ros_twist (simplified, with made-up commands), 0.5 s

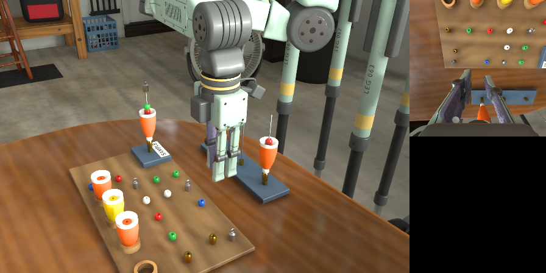R 642 183 876, -1 0 -100, -10 -99 0, 27. Base. Camera 1004 630 1258, -52 -70 -49, -80 59 1

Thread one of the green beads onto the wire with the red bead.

twist: {linear: {x: 0.170, y: 0.018, z: -0.078}, angular: {x: 0.00, y: 0.00, z: 0.00}}
gripper: {position: 0.027}
cmd_vel: {linear: {x: 0.000, y: 0.000}, angular: {z: 0.000}}
